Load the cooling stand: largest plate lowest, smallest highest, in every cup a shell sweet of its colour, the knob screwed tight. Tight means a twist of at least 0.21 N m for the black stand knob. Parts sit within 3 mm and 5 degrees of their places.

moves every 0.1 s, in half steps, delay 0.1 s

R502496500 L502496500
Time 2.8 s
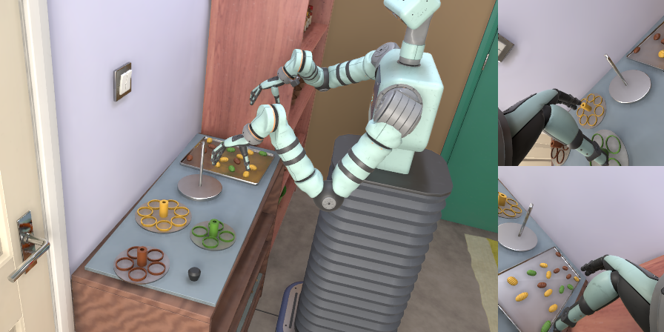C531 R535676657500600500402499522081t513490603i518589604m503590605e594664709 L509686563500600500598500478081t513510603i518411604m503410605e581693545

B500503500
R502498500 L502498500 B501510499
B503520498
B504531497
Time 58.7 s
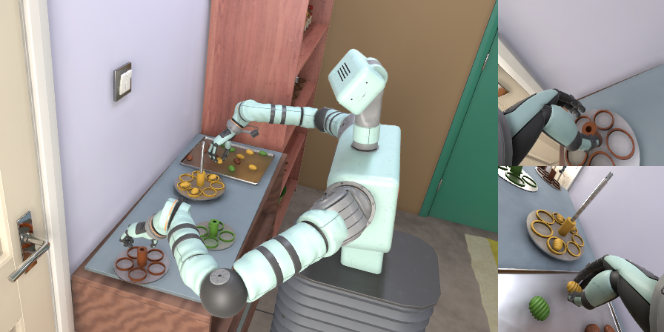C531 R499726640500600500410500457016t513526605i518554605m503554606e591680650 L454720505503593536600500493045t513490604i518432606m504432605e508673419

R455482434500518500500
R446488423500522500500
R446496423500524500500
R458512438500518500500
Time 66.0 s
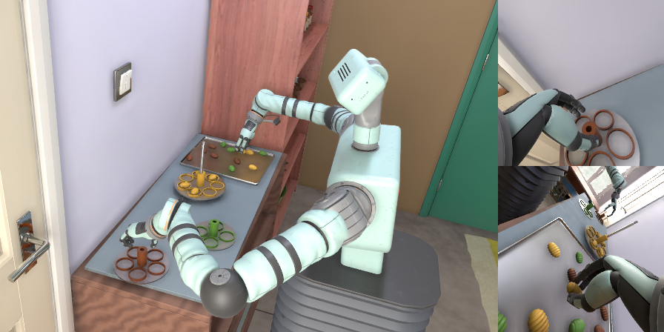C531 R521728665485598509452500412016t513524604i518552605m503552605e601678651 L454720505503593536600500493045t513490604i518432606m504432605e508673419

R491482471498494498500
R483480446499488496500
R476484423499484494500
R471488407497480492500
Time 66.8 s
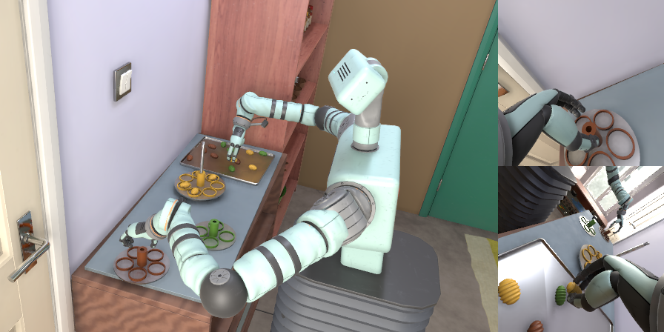C531 R510723635492600503473501404016t513524604i518552605m503552605e588680649 L454720505503593536600500493045t513490604i518432606m504432605e508673420

R468492400497478492500
R469498402499478492500
R469506408499480492500
R477516429497486494500
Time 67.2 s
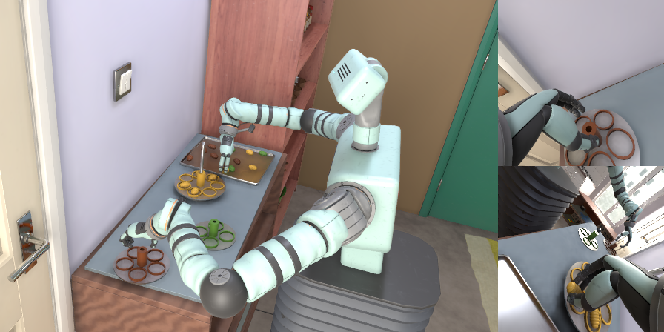C531 R504723616497600501488501401016t513524604i518552605m503552605e577682646 L454720505503593536600500493045t513490604i518432606m504432605e508673419

R487524453498490498500
R494522477
R501516492500498500500
hold
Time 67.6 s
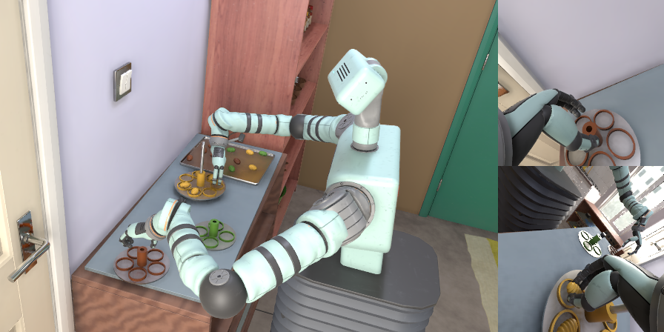C531 R500728604500600500496500400016t513524604i518552605m503552605e569686641 L454720505503593536600500493045t513490604i518432606m504432605e508673419

R502500500
hold
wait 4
R504498501
hold
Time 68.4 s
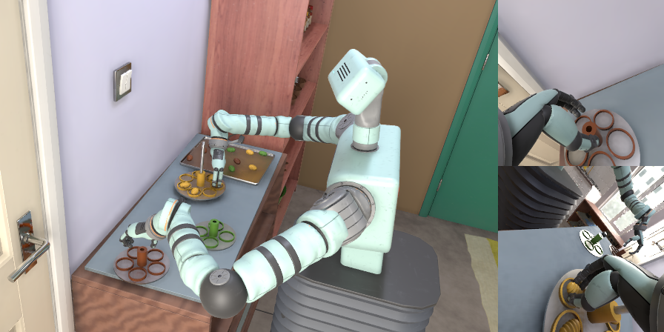C531 R500729604500600500497500400016t513524604i518552605m503552605e569687640 L454720505503593536600500493045t513490604i518432606m504432605e508673419

R502496500
hold
hold
Rt500503500i499498500m500499500
Rt500499500i500499500m500499500
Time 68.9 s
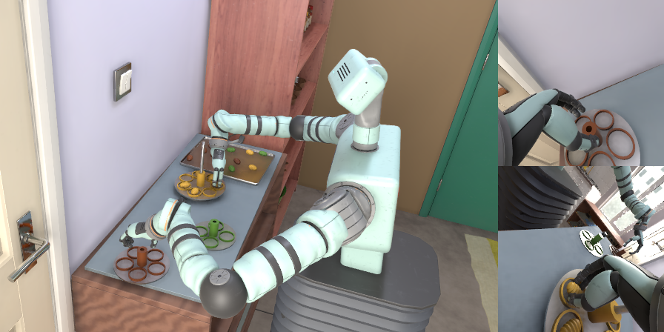C531 R500729604500600500497500400016t513524604i518552605m503552605e569687641 L454720505503593536600500493045t513490604i518432606m504432605e508673419

Ri500501500m500501500
Rt500499500i500502500m500502500
Rt500499500i500503500m500503500
hold
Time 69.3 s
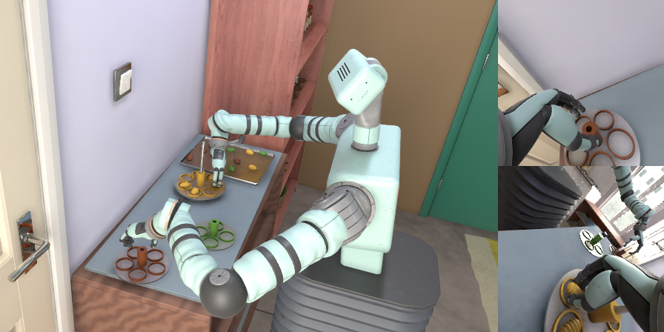C531 R500729604500600500497500400019t513522605i518554606m503554605e569687641 L454720505503593536600500493045t513490604i518432606m504432605e508673419

Ri500503500m500502500
Rm500502500
R502494500
R502490500
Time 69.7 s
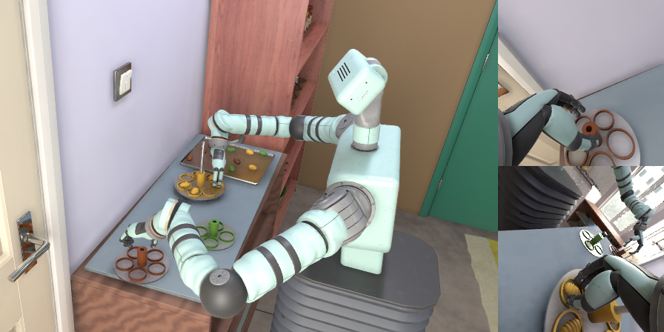C531 R500729604500600500497500400022t513521605i518557606m503556605e569687641 L454720505503593536600500493045t513490604i518432606m504432605e508673419

R502482500
R502474500
R502470500
R502472500
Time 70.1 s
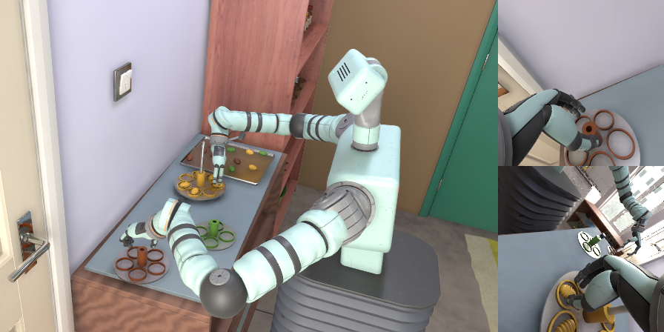C531 R500725605500600500497500400023t513521605i518557606m503557605e569685641 L454720505503593536600500493045t513490604i518432606m504432605e508673419

R502480500
hold
Rm501500500
R502496500
hold
R509498509500504500500t500495500i500505500m500505500
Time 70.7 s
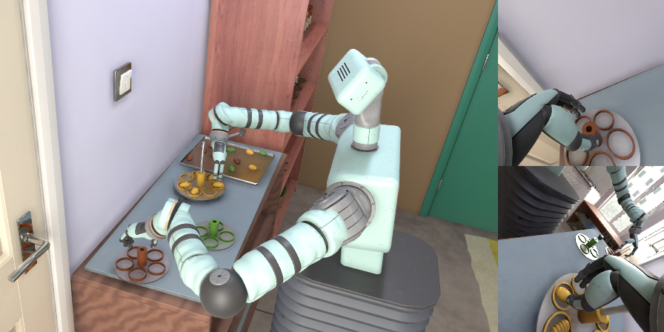C531 R500722605500600500497500400023t512521605i518557606m504557605e569683642 L454720505503593536600500493045t513490604i518432606m504432605e508673419

R522498525500512500500t500494500i500507500m500507500
R537498545500520500500
R550502563500526500500
R558502574500530500500
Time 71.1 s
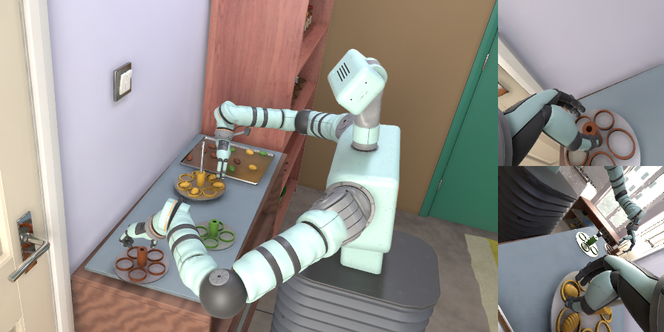C531 R506722612500600500485500401034t512516605i518563606m504563605e581681647 L454720505503593536600500493045t513490604i518432606m504432605e508673419

R561502578500530500500
R561502578500532500500
R560502576500532500500
R558504574500530498500
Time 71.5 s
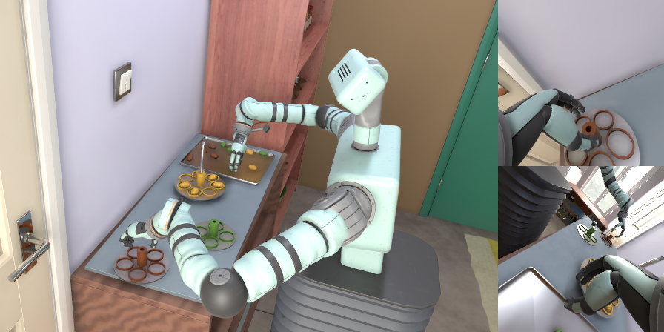C531 R519723629499600500462499407036t512516605i518564606m504564605e600675652 L454720505503593536600500493045t513490604i518432606m504432605e508673419

R556506572500530498500e565482502
R548510561502526500500e553486500
R535512545502518500500e534492499
R522512527500512500500
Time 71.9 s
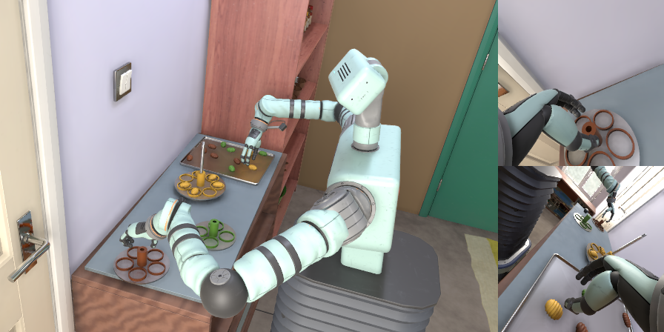C531 R530726644500600500444500417036t512516605i518564606m504564605e612672652 L454720505503593536600500493045t513490604i518432606m504432605e508673419

R512510512
R505508503
hold
hold
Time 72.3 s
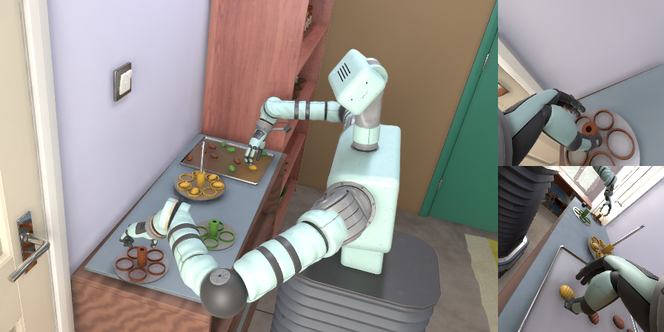C531 R532728647500600500441499419036t512516605i518564606m504564605e613673652 L454720505503593536600500493045t513490604i518432606m504432605e508673419

hold
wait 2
R501496496
hold
hold
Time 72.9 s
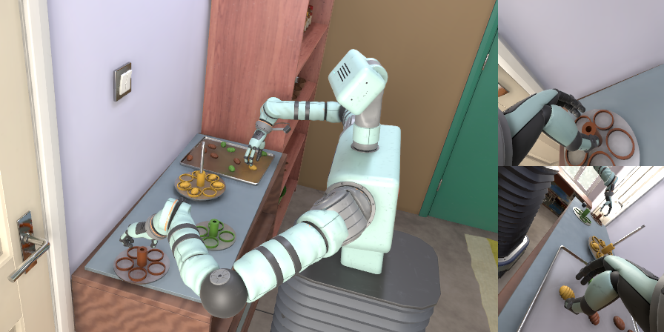C531 R532728646500600500441500419036t512516605i518564606m504564605e613673652 L454720505503593536600500493045t513490604i518432606m504432605e508673419

hold
R504510499t500506500i500494500m500495500
R504524499
R504524499t500506500i500493500m500495500
R502516500t500505500i500493500m500495500
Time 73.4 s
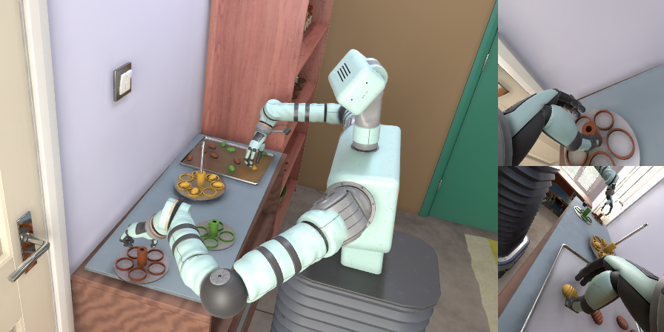C531 R532731646500600500441499419029t512519605i518560606m504560605e613675651 L454720505503593536600500493045t513490604i518432606m504432605e508673419

R502508498t500505500i500493500m500495500
R502500498t500504500i500493500m500495500
Rt500502500i500497500m500495500
R502496500t500499500i500499499m500495500
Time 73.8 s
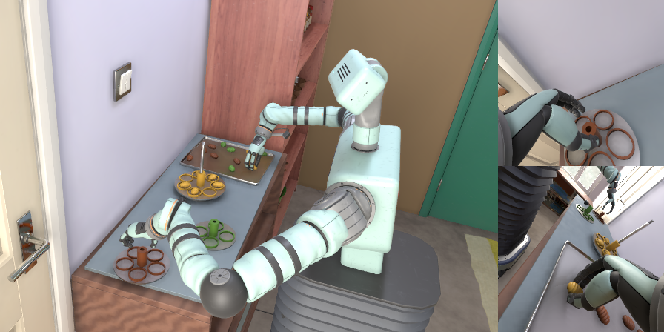C531 R532734646500600500441499419018t512523605i518553606m504554605e613676651 L454720505503593536600500493045t513490604i518432606m504432605e508673419

R502492500t500502500i499496499m500499500
R502484500t501507498i499493498
R502470498t501511497i499493498m500500499
R502460498
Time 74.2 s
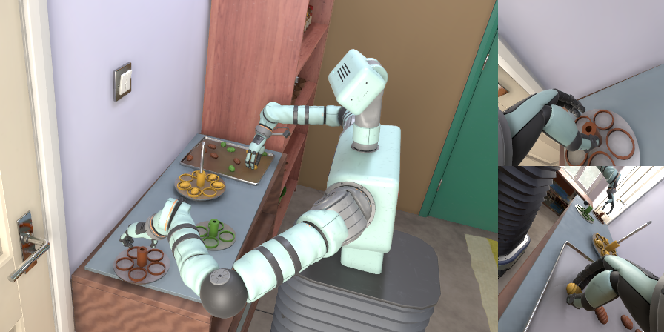C531 R532732647500600500441500419017t512523605i518551606m504553606e614674651 L454720505503593536600500493045t513490604i518432606m504432605e508673419

R502470498m500497499
Rt501508498i500493498
Rm500497499
hold
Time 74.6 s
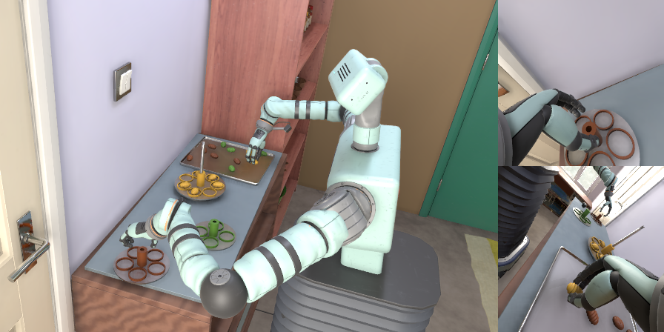C531 R532728646500600500441500419015t512524604i518552606m504553605e614672652 L454720505503593536600500493045t513490604i518432606m504432605e508673419

R501496496
R496488486500502500500
R486482474500504500500
R468482452500508500500
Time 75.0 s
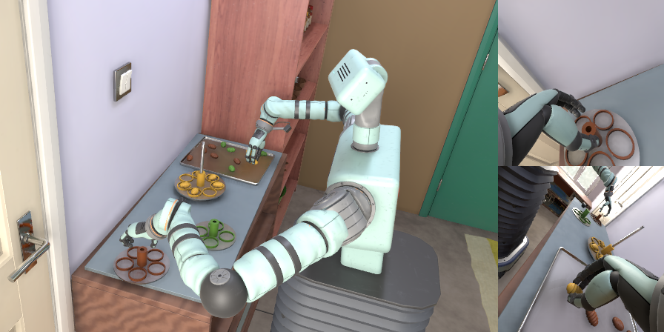C531 R532727645500600500440500420015t512524604i518551606m504553605e614672652 L454720505503593536600500493045t513490604i518432606m504432605e508673419

R453486430502514498500
R445488418500516500500
R442490412500516500500
R440492410500516500500
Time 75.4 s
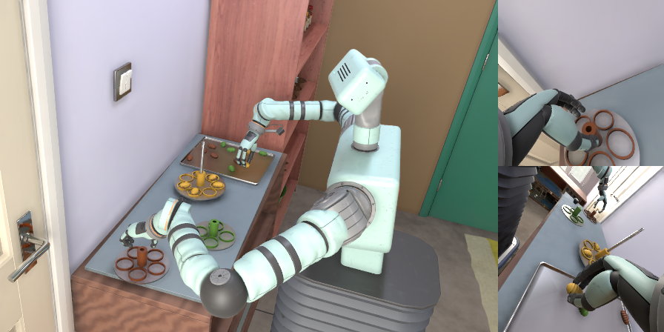C531 R522724632500600500434501425015t512524605i518551606m504553605e608672652 L454720505503593536600500493045t513490604i518432606m504432605e508673420

R440492410500516502500
R441492410498516502500
R440492410498516500500
R440498412500516500500
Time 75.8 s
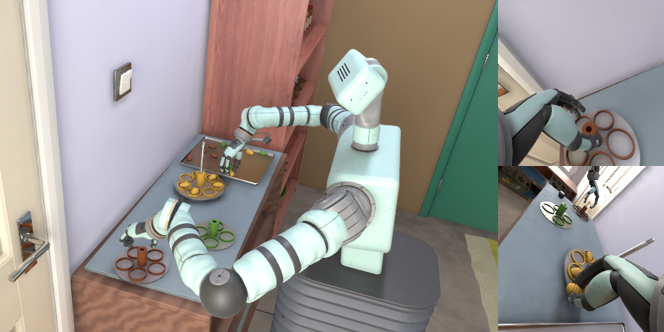C531 R508723613501600500425501434015t512524605i518551606m504553605e594678651 L454720505503593536600500493045t513490604i518432606m504432605e508673419

R444504416500514502500e424542467
R457516434500512502500
R473526456500508502500
R486524478500504502500
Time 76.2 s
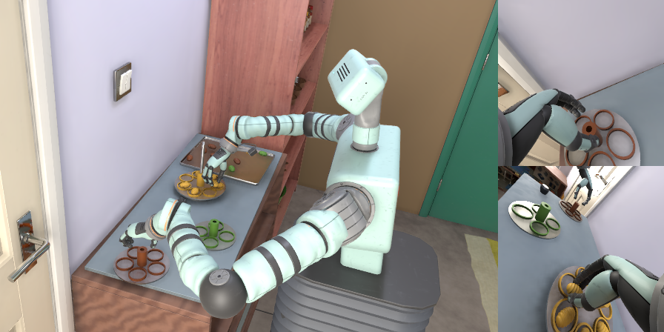C531 R496725596501600500418501442015t512524605i518551606m504553605e578685645 L454720505503593536600500493045t513490604i518432606m504432605e508673419

R497516492
R502508498
hold
hold
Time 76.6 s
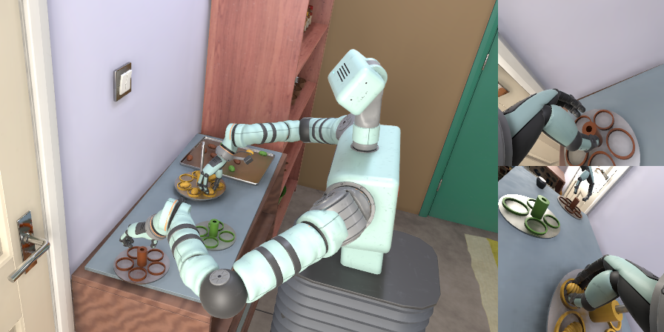C531 R494729593500600500417500444015t512524605i518551606m504553605e576689643 L454720505503593536600500493045t513490604i518432606m504432605e508673419

hold
hold
hold
R502498502
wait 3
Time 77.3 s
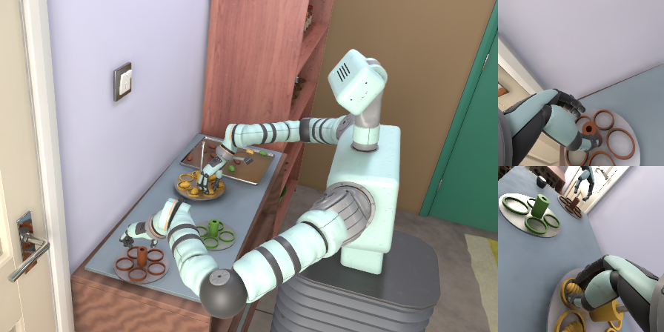C531 R494730593500600500417500444015t512524605i518551606m504553605e576689643 L454720505503593536600500493045t513490604i518432606m504432605e508673419

R502496500t501504499i500497499m500499499
Rt499500500i500499500m500499500
Rt500499500i500501500m500501500
Rt500499500i500502500m500502500
Rt500498500i500502500m500503500
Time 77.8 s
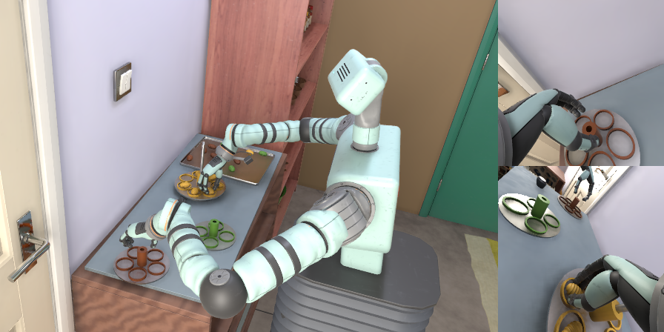C531 R494729593500600500417500444018t512523605i518552606m504554605e576689643 L454720505503593536600500493045t513490604i518432606m504432605e508673419

Rm500502500
Ri500501500
hold
R502494500
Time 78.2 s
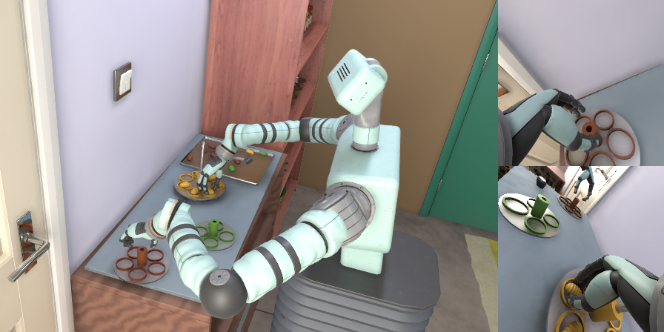C531 R494729593500600500417500444021t512522605i518554606m504556605e576689643 L454720505503593536600500493045t513490604i518432606m504432605e508673419

R502490500t501498500
R502482500t501500500i500502500
R502474500t501502500
R504472499
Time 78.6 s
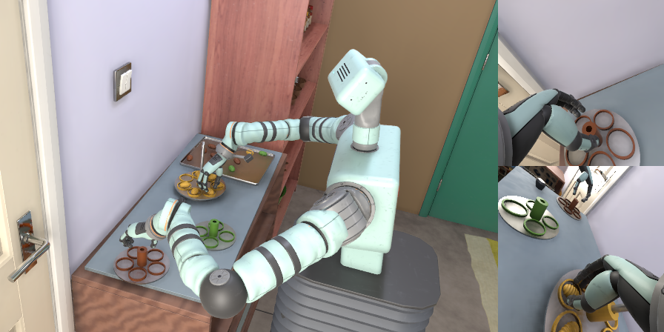C531 R494727593500600500417500444022t512521605i518555606m504556605e576688643 L454720505503593536600500493045t513490604i518432606m504432605e508673419

R504472499
R502478500
hold
hold
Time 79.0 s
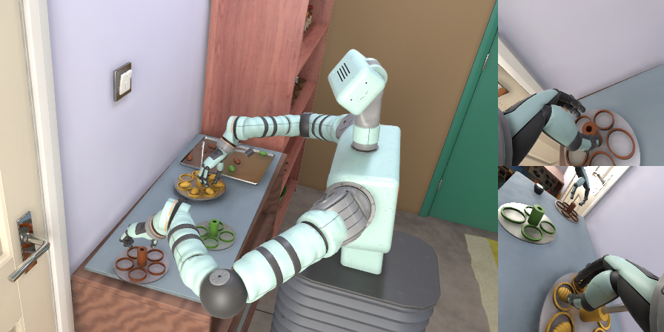C531 R494722593500600500417500444021t513523605i518556606m504556605e576685644 L454720505503593536600500493045t513490604i518432606m504432605e508673419

hold
R510498513500510500500t500505500i499493500m500495500
R520496527500518500500
R528496536500524500500t500505500i500492499m500495500
R528498540500530500500t500505500m500495500
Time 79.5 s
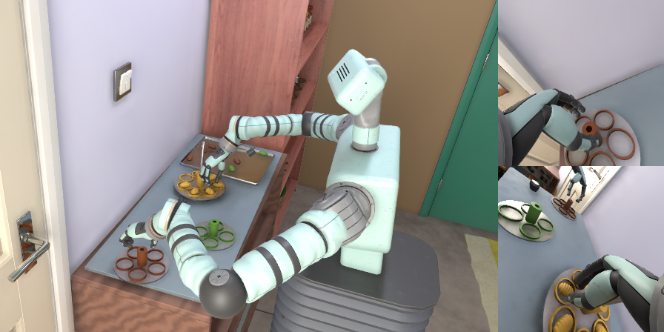C531 R497722597500600500413500451012t513527605i517551606m504552606e581683647 L454720505503593536600500493045t513490604i518432606m504432605e508673419

R529498542500530500500t501510497i500492497m500496498
R527496540500528500500t500502500i500499500m500498500
R527498544500530500500t501508498i499495499m500497499
R530498552500534500500t502516493i499490496m500494498e544488509
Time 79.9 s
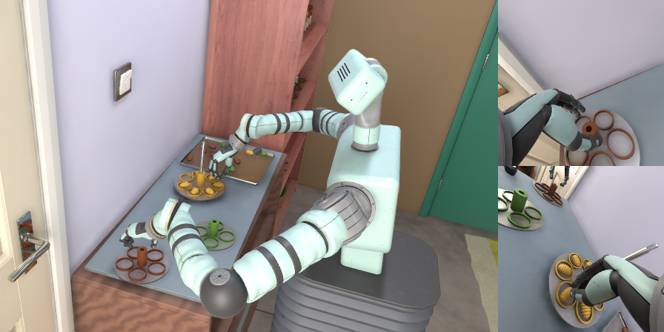C531 R502722605500600500405500469000t513533603i518545604m504548604e588680649 L454720505503593536600500493045t513490604i518432606m504432605e508673419

R531498556502536498500t499498501i500502501m500500501
R531498556502536498500m500502501
R529500556500538500500t500494502
R525500557500538500500m500501500
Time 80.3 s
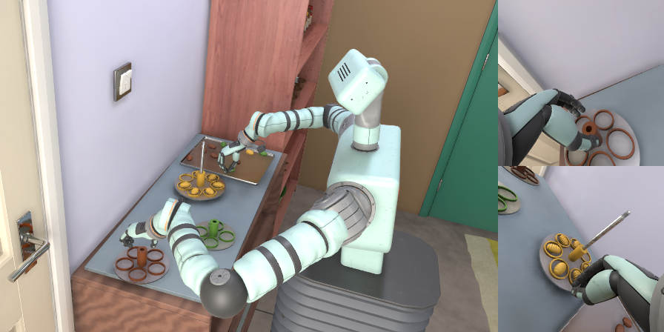C531 R508723617501600500400501496000t512534604i517546605m504546605e598676651 L454720505503593536600500493045t513490604i518432606m504432605e508673419

R523500557502536500500i500501500
R523498559502536500500
R524498561502538500500
R524500561500538500500
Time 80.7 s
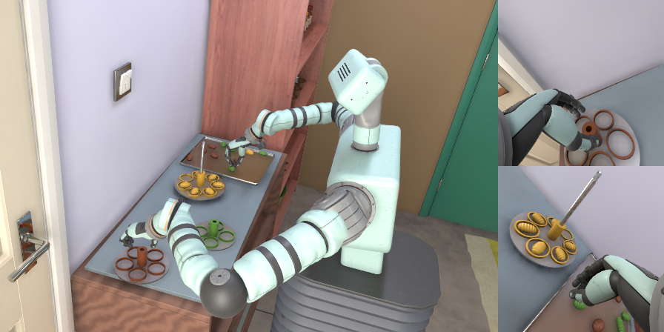C531 R513723630500600500403500524004t513531604i518547606m504548605e605671653 L454720505503593536600500493045t513490604i518432606m504432605e508673419

R521500559500536500500
R521500559502536500500
R519498560502538500500
R522498561502538500500
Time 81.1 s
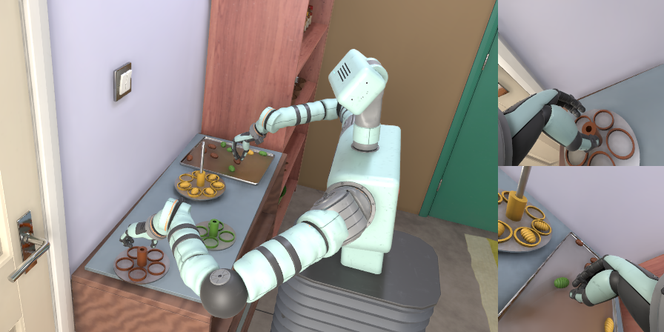C531 R518723643500600499413500550004t513531604i518548606m504548605e610667653 L454720505503593536600500493045t513490604i518432606m504432605e508673419

R521498559502536500500
R521500559500536500500
R521500559500538500500
R521500559502538500500
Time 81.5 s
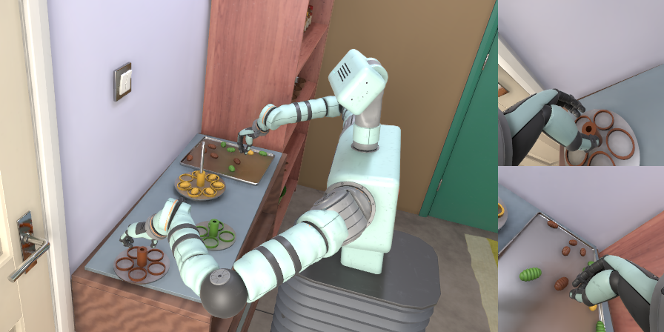C531 R522724657500600499431500572004t513531604i518548606m504548605e611665653 L454720505503593536600500493045t513490604i518432606m504432605e508673419

R521502559502536500500
R521506557502534500500
R517508546502530500500
R513510532500522500500
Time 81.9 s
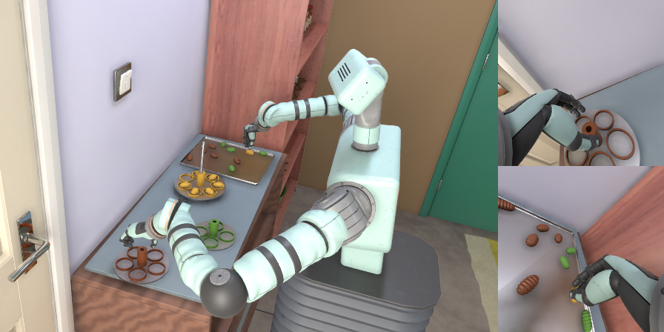C531 R527725670500600500453500588004t513531604i518548606m504548605e612665653 L454720505503593536600500493045t513490604i518432606m504432605e508673419

R509510521500512500500
R505510509502506500500
hold
hold
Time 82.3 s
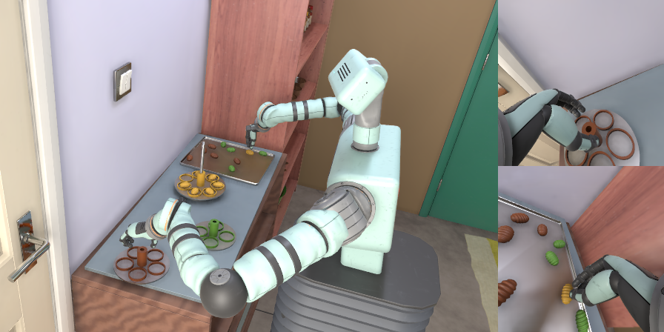C531 R529728676500600500464500593004t513531604i518548606m504548605e611667653 L454720505503593536600500493045t513490604i518432606m504432605e508673419

R502496498500500500500
hold
hold
R500500500
R500506500
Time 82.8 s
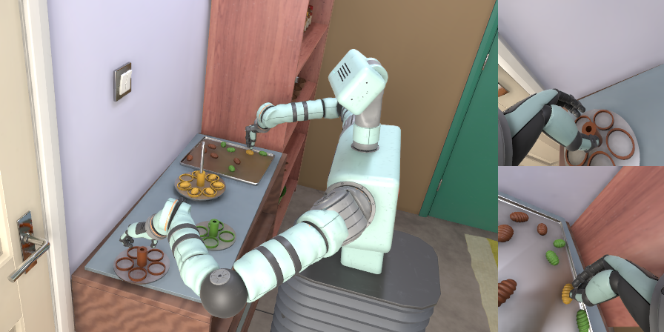C531 R529729676500600500464500593004t513531604i518548606m504548605e611667653 L454720505503593536600500493045t513490604i518432606m504432605e508673419

R502508500
R502508500
R502504500
R502502498
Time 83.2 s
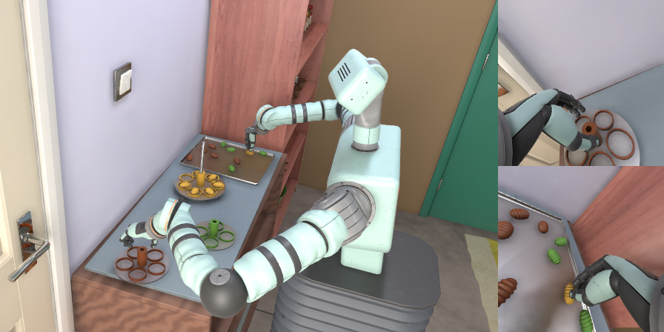C531 R528731676500600500464500593004t513531604i518548606m504548605e610669653 L454720505503593536600500493045t513490604i518432606m504432605e508673419

R500502490
R497502480
R495500470
R494500462
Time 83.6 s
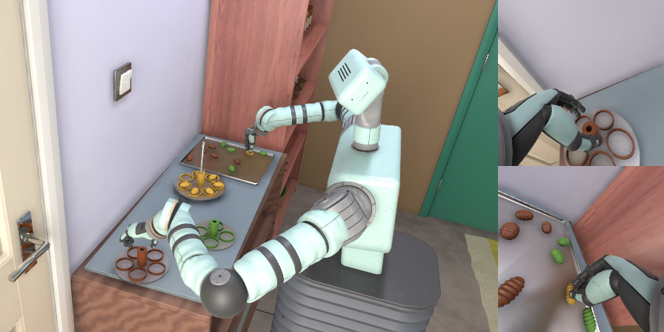C531 R528731673500600500464500593004t513531604i518548606m504547605e610670652 L454720505503593536600500493045t513490604i518432606m504432605e508673420

R494500460
R494500462
R495500470
R497500478i500499499m500501501
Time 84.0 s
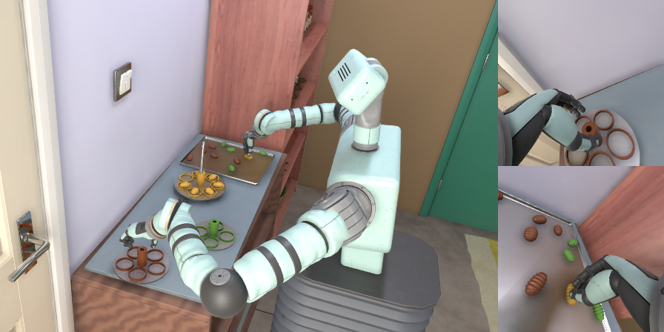C531 R526731666500600500464500593004t513531604i518548606m504547605e608672652 L454720505503593536600500493045t513490604i518432606m504432605e508673420

R498498486
hold
R502498498
Ri500500501
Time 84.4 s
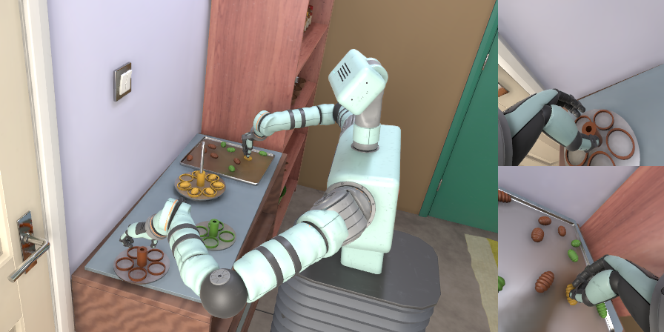C531 R526731664500600500464500593004t513531605i518547605m504548605e608673652 L454720505503593536600500493045t513490604i518432606m504432605e508673420

Rt500497500i500504501m500503501
Rt500491500i500509500m499510500
R502494500t500486500i500514500m499517500
R502488500t500487500i500513500m500515499
R502486498t500491500i500509500m500508500
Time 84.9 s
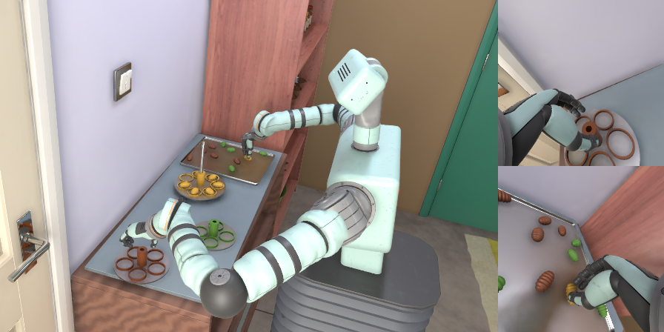C531 R526731664500600500464500593019t513524605i518555605m503556606e608673652 L454720505503593536600500493045t513490604i518432606m504432605e508673419

R502484498m501502500
R502484500500498500500
R500490500500482500500m500499500
R502498498500460500500
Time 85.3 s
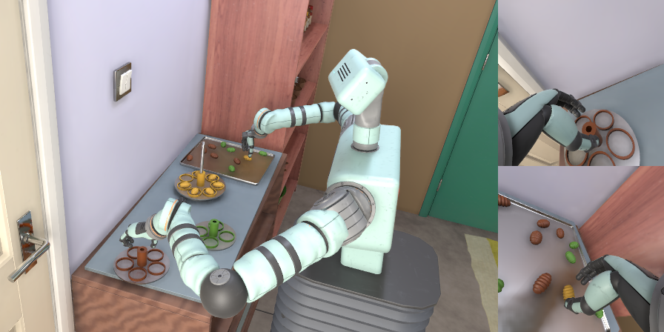C531 R526728664500600500462500592036t513515605i518564605m504564605e609670653 L454720505503593536600500493045t513490604i518432606m504432605e508673419

R502498498500438500500
R502496498498420500500
R503496495498412500500
R503496495498412502500
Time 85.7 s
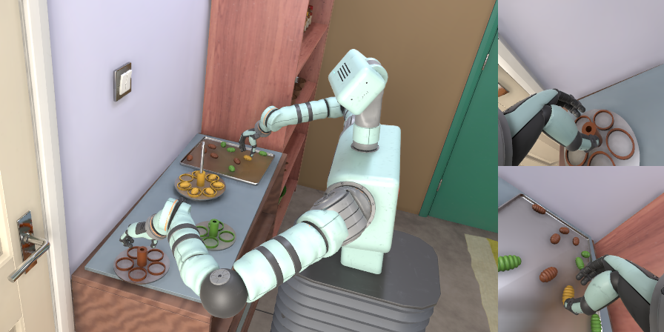C531 R526729664501600500427501569036t513515605i518564605m503564605e614663653 L454720505503593536600500493045t513490604i518432606m504432605e508673419

R502496498498412502500
R500494502500414502500
R500494502500416502500
R502494500498414502500
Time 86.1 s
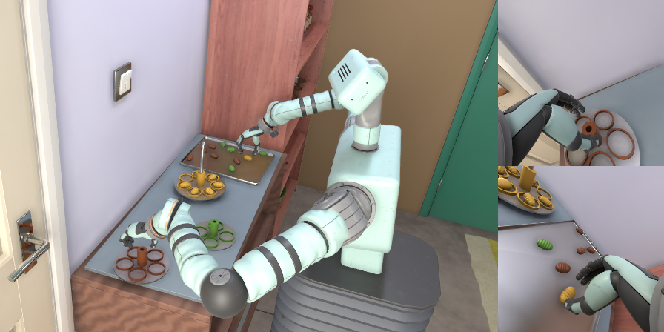C531 R526729663502600500400502510036t513515605i518564605m503564605e616656653 L454720505503593536600500493045t513490604i518432606m504432605e508673420

R504494497499410504500
R503496495499410504500
R501496496500430502500
R499496496500452500500
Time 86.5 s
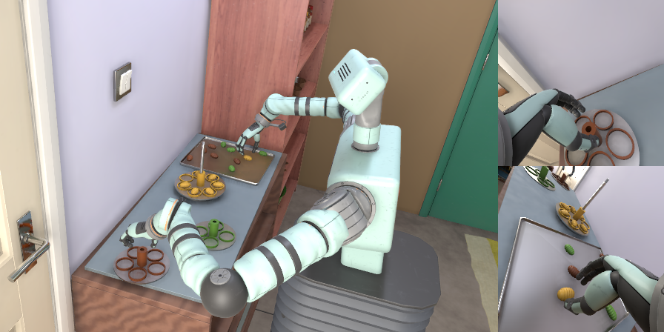C531 R526729664500600500415500447036t513515605i518564605m503564605e611671652 L454720505503593536600500493045t513490604i518432606m504432605e508673420

R501496496500474500500
R504496497502492500500
hold
hold
